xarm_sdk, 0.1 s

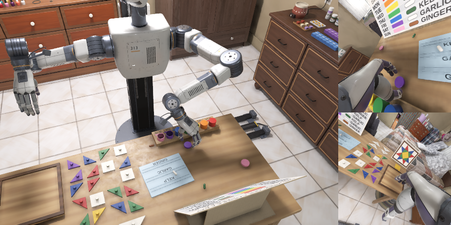R 354 -493 278, 0 0 -100, 100 0 0, 96, tips 15 -12 123, 21 106 124, 4 106 125, -13 107 122, -28 104 102. L 530 115 36, 1 0 -100, -71 -70 -1, 47, tips 15 -16 124, 24 -78 125, 6 -78 125, -10 -40 66, -21 -39 59. Base. Camera 1266 -197 1025, -68 20 -71, 27 96 1
right.set_servo_cartesian([354.0, -493.4, 277.8, -180.0, 0.0, 90.0])
right.set_gripper_position(850)
right.move_thumb(14.9, -12.0, 123.1)
right.move_index(21.1, 105.6, 124.2)
right.move_middle(3.9, 106.3, 125.3)
right.move_ring(-12.6, 106.7, 121.6)
right.move_little(-28.2, 104.4, 102.2)
left.set_servo_cartesian([529.6, 114.9, 36.0, -179.7, -0.2, -45.3])
left.set_gripper_position(416)
left.move_thumb(14.6, -15.6, 124.0)
left.move_index(23.7, -77.7, 125.2)
left.move_middle(6.1, -77.6, 124.7)
left.move_ring(-9.8, -39.9, 65.9)
left.move_little(-21.1, -38.6, 59.2)
base.move(0.0, 0.0, 0.0)

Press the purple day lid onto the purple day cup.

right.set_servo_cartesian([354.3, -493.3, 277.7, -180.0, 0.0, 90.0])
left.set_servo_cartesian([529.6, 114.9, 16.0, -179.7, -0.2, -45.3])
left.set_gripper_position(421)
left.move_thumb(14.7, -15.5, 124.0)
left.move_index(23.7, -77.5, 125.2)
left.move_middle(6.1, -77.5, 124.8)
left.move_ring(-9.9, -39.9, 66.0)
left.move_little(-20.7, -38.9, 58.4)
base.move(0.0, -0.2, 0.0)
